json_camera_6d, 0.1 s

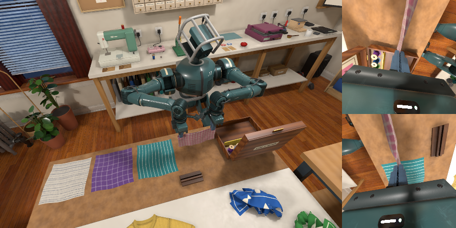R 54 116 888, 6 72 69, 23 66 -71, 2. L 238 78 912, 7 72 69, -23 -66 71, 2. Base. Camera 864, -6 -72 -69
{"right": {"position": [0.054, 0.116, 0.888], "rotation": [0.972, -0.201, 0.125, 0.229, 0.662, -0.714], "gripper": 0.002}, "left": {"position": [0.238, 0.078, 0.912], "rotation": [-0.971, 0.206, -0.119, -0.228, -0.664, 0.712], "gripper": 0.002}, "base": [0.000, 0.000, 0.000]}

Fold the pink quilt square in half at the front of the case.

{"right": {"position": [0.054, 0.116, 0.888], "rotation": [0.972, -0.201, 0.124, 0.228, 0.662, -0.714], "gripper": 0.000}, "left": {"position": [0.238, 0.077, 0.912], "rotation": [-0.971, 0.206, -0.119, -0.228, -0.664, 0.712], "gripper": 0.005}, "base": [0.000, 0.000, 0.000]}
